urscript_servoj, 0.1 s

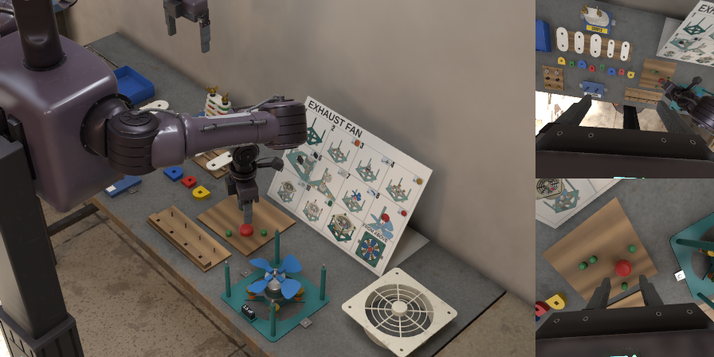R joints 82 26 -119 90 -57 -7 4, 445 -126 85, -1 -1 -100, -51 -86 1, 48. L joints 136 20 -124 91 -75 42 154, 511 117 466, 0 0 -100, 0 -100 0, 110. Torso joints 925. Base. Camera -576 -1173 1452, 55 52 -65, 68 -73 -1
servoj([1.4280, 0.4616, -2.0816, 1.5695, -1.0018, -0.1261, 0.0704]) # right
rq_move(145) # right
servoj([2.3705, 0.3464, -2.1559, 1.5832, -1.3093, 0.7323, 2.6805]) # left
rq_move(0) # left
set_torso([0.925])
set_base([0.000, 0.000, 0.0000])

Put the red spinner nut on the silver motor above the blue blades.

servoj([1.3849, 0.4267, -2.1075, 1.5015, -0.9457, -0.1307, 0.0276]) # right
servoj([2.3718, 0.3481, -2.1542, 1.5865, -1.3098, 0.7325, 2.6823]) # left
set_base([0.000, 0.000, 0.0003])
